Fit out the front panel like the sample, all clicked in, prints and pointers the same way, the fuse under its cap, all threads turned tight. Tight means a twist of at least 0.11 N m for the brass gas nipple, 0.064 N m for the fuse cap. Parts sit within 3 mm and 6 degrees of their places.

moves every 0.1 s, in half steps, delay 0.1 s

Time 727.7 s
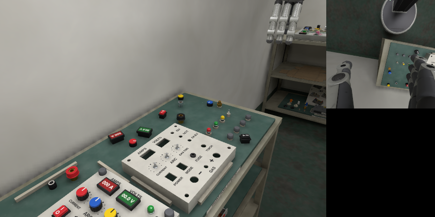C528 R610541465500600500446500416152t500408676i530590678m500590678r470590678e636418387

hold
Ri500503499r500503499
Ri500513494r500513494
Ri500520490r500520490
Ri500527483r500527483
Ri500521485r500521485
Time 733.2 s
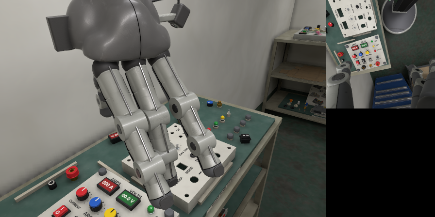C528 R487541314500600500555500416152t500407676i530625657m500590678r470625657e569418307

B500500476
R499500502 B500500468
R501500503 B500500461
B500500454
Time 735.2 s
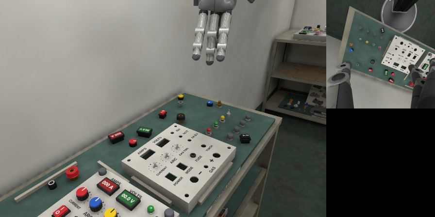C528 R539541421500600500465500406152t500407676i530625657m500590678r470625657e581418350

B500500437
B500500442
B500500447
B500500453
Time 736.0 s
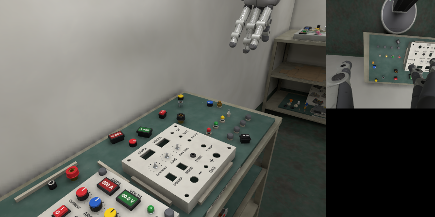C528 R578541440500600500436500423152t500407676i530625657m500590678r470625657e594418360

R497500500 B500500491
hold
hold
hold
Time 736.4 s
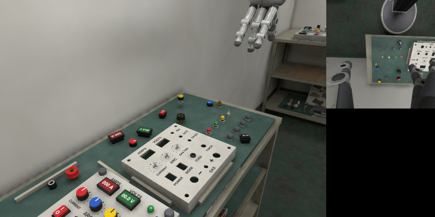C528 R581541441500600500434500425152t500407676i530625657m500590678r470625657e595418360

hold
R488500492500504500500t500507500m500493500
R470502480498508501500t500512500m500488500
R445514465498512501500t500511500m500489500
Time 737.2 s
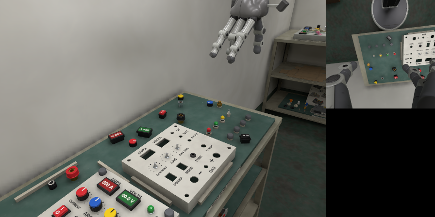C528 R558552427499600499421498439121t500424676i530625657m500569678r470625657e588418359

R402574439498522504500t500507500m500488500
R407570442498522504500t500508500m500488500
R415564446498520504500t500508499m500488500
R439546462500514503500t500508499m500488500
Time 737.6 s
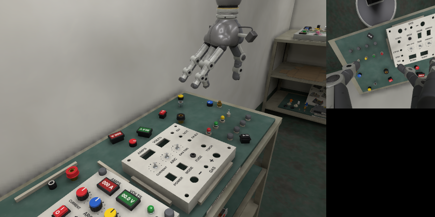C528 R540566416497600497413496452101t500432676i530625657m500556678r470625657e579422362

R462528477500508503500t500509500m500488500
R484512490500504503500t500509500m500488500
Rt500510500m500488500
Rt500510500m500488500
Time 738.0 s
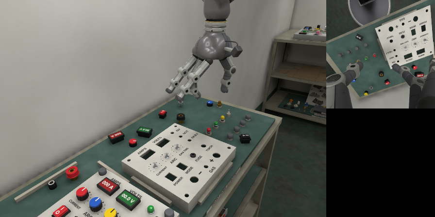C528 R533571411496600498410495457074t500443676i530625657m500540678r470625657e573425364

Rt500510500m500488500
R500500500t500512500m500488500
Rt500512500m500488500
Rt500512500m500495500
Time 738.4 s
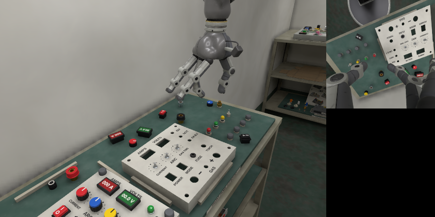C528 R533571411496600498410495457050t500454676i530625657m500527678r470625657e573425364

Rt500512500m500495500
Rt500512500
Rt500512500m500498500
hold
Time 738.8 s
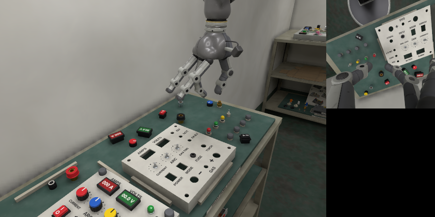C528 R533571411496600498410495457030t500467676i530625657m500521678r470625657e573425364

Rt500507498i500497502m500488496r500497502
Rt500503500i500500501m500499500r500500501
R502500506t500506499i500500501m500494498r500500501
R508500519501498502500t500515495i500496503m500482492r500496503
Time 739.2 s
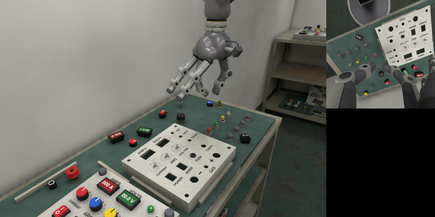C528 R533571411496600498410495457018t500475675i530624657m500516677r470624657e573425364

R516502541501492502500t500502500i500500499m500505501r500500499
R528506571500486500500i500502498r500502498
R537518594499482498500i500503497r500503497
R544538609500480500500i500503497r500503497e505546577
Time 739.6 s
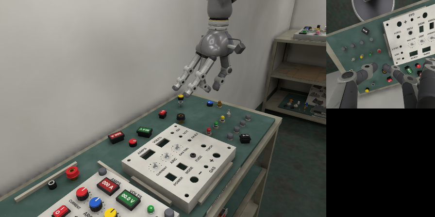C528 R537572423495600498414495450015t500479675i530620661m500517677r470620661e574427369

R547556615500478500500i500503497r500503497e505560587
R547568615500478500500t500499501i500503497r500503497e509572594
R545574616501478502500i500503497r500503497e516580594
R545576616501478502500i500503497r500503497e519586588
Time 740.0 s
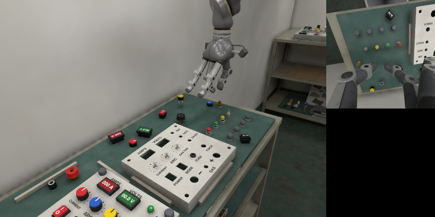C528 R547585448496600495423494436020t500477676i530617663m500520678r470617663e575440388

R545574606503480500500
R538570588503484500500i500506495r500506495
R526560565503488500500i500506495r500506495
R513542534
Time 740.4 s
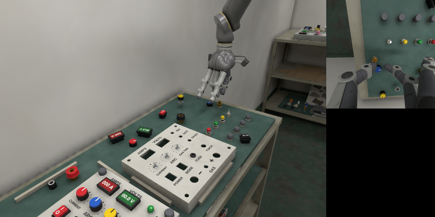C528 R556601470497600495433494426020t500477676i530617664m500520678r470617664e580460406

R503524510504498502500i500505496r500505496
R498508501i500505496r500505496
Ri500505496r500505496
Ri500504496r500504496
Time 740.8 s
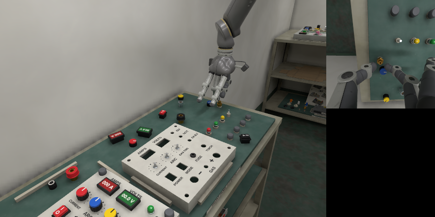C528 R557606473496600496435495425020t500477676i530622660m500520678r470622660e581466410

hold
R499504498i500503497r500503497
R499516498i500505496r500505496
R500526497499500498500t500502500i500503497m500499500r500503497
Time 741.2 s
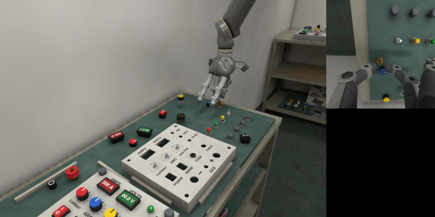C528 R557606473496600496435495425020t500477676i530621660m500520678r470621660e581466410

R502526499t500507498i500500499m500490497r500500499
R500518500t500505500i500501499m500496500r500501499
R500508500t500505500m500497501
R500502500501498502500t500501500m500500501
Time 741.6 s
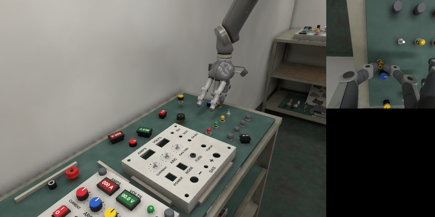C528 R557611472497600496435495425010t500482675i530624657m500515677r470624657e580470411

Rt500503499i500497503m500495498r500497503
Rt500505498i500495504m500493497r500495504
hold
Ri500497502m500493498r500497502
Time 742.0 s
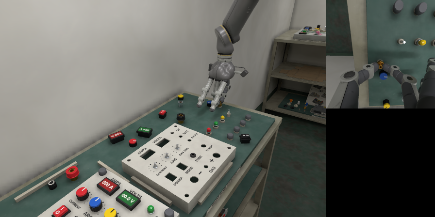C528 R557611472496600496435495424008t500483675i530621660m500515677r470621660e581470412

R500496500t500506498i500496503m500492497r500496503
R500486500i500496504m500491497r500496504
R498470494500498500500t500507497i500495504m500490496r500495504
R493448480500492500500m500489496
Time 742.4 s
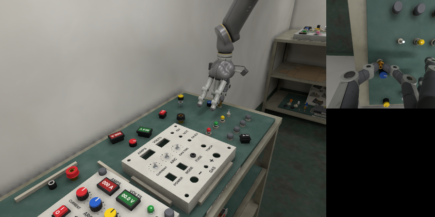C528 R557608472496600496436495424008t500483675i530616664m500514677r470616664e581467410

R485436458500480500500t500508497i500499500m500487495r500499500
R475442427499466498500t500509497i500498501m500486495r500498501
R469458401499456498500
R465478386499448498500t500510496i500497502m500484493r500497502
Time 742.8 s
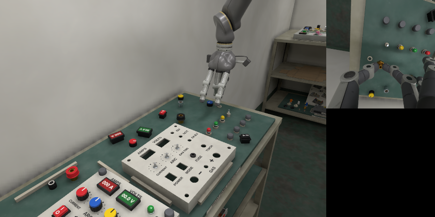C528 R553597460497600496451495413007t500484675i530613666m500514677r470613666e581456404

R462492380500446500500t500511496i500497502m500483493r500497502e481454456
R461498379498444501500t500512495i500497502m500482492r500497502
R461500379499444498500t500513495i500497502m500481492r500497502
R461500379499446498500m500480491
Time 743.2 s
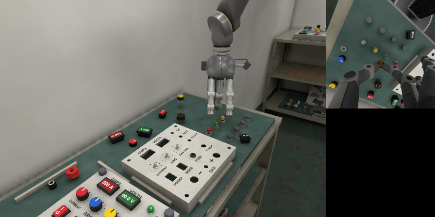C528 R544595430500600496497496400006t500484675i530610668m500514677r470610668e577443392

R461500379497446500500t500514494i500498502m500478490r500498502
R461498379497446500500
R461500379499446498500t500515493i500497502m500476488r500497502
R461502379500444500500t500516493i500498501m500475488r500498501
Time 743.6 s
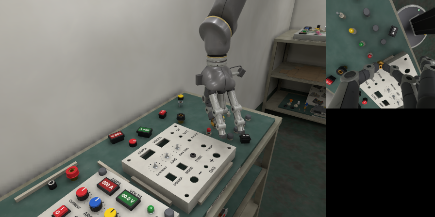C528 R535595403502600496538495408006t500484675i530608670m500514677r470608670e570438382

R461506379498444501500e452490452
R461510379497446500500t500517492i500498501m500473486r500498501e445496450
R464514389499450498500e447502453
R470516408500458500500t500519491i500497502m500471485r500497502
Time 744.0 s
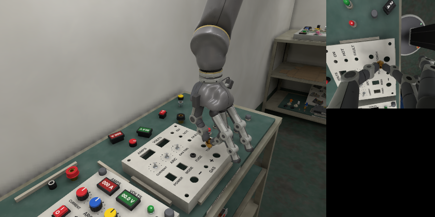C528 R528597380504600496569495428006t500485675i530606671m500514677r470606671e561436374

R480514433498470501500
R489508465498484501500t500520491i500497501m500469484r500497501
R497504487t500521490m500468483
R499502496i500498501m500467482r500498501
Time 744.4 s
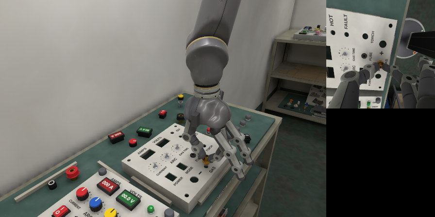C528 R524600368504600497582495442005t500485675i530602673m500514677r470602673e554437367

Rt500522489i500498501m500466481r500498501
hold
R501500502500498500500t500523489i500497501m500464480r500497501
Rt500524488i500497501m500463479r500497501
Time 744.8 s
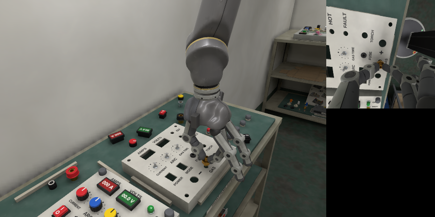C528 R524600368504600497582495443005t500485675i530599674m500514677r470599674e553437367

R500500500
Rt500525487i500498501m500462477r500498501
R500504500
R501508502
R501514502i500498501r500498501
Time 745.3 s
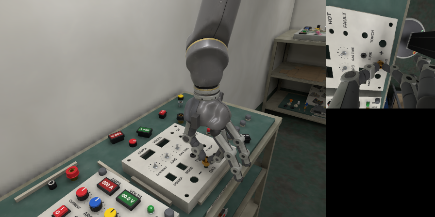C528 R524601368504600497582495443005t500485675i530596675m500513677r470596675e553438367

R501514502
hold
hold
R501504502500522500500
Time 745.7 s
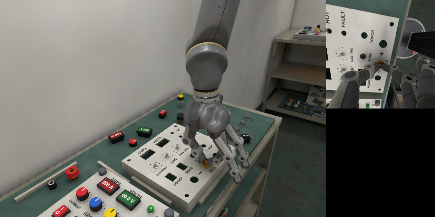C528 R524602368504600497582495443005t500485675i530595676m500513677r470595676e551439367

R500504500500546500500
R500504500500574500500
R501504502501598502500
R503504500503610500500
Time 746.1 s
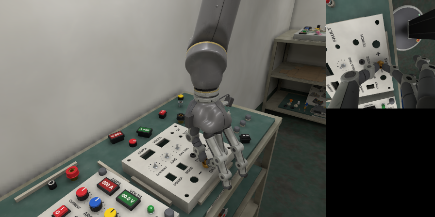C528 R524602368502600495542494409005t500485675i530595676m500513677r470595676e551439366

R502504499502614499500
R502504499500614500500
R502504499501614502500
R502504499502614499500
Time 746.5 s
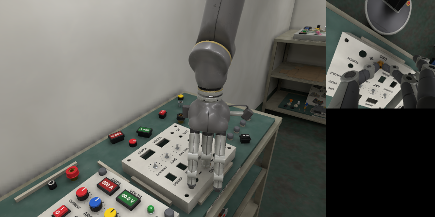C528 R524602368497600495458494409005t500485675i530595676m500513677r470595676e550438363

R502504499502614499500
R500504500502614499500
R500504500500614500500
R502504499500614500500e478500464
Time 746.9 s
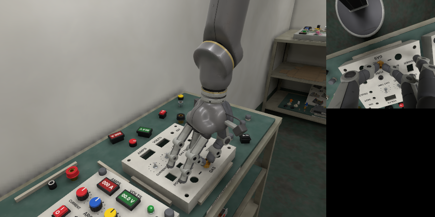C528 R524602368495600498407494463005t500485675i530595676m500513677r470595676e548437359

R500504500502614499500
R499504498500624497500
R500504500500618497500e472506448
R500504500500614500500
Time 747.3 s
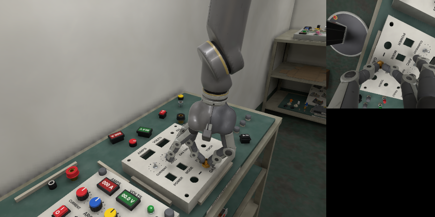C528 R524602368495600502411495546005t500485675i530595676m500513677r470595676e544437350

R500504500502614499500e464516423
R500504500500610497500
R500504500500606500500
R501504502500604500500e465532417
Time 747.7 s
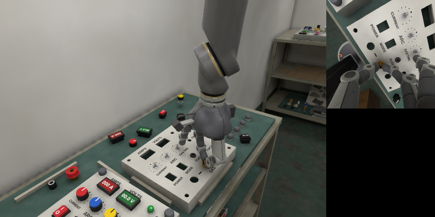C528 R524602367499600505485494599005t500485675i530595676m500513677r470595676e536441332

R500504503499604498500
R498504501500604497500
R500504503500604500500
R500504503500604500500
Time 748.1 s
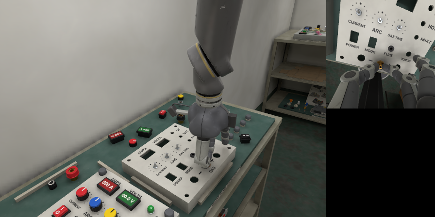C528 R524602367503600505551494586005t500485675i530595676m500513677r470595676e531446318

R500504503500606500500
R500504503500608500500
R501504502500608500500
R501504502500608500500
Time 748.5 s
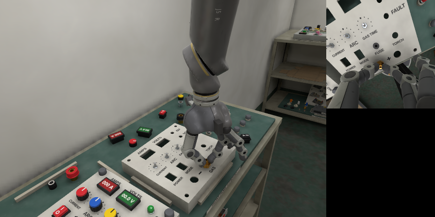C528 R524602367506600501597494522005t500485675i530595676m500513677r470595676e527454308

R501504502501610502500
R503504503501604502500e485536476
R501504502500580500500
R501504502500552500500m500463479
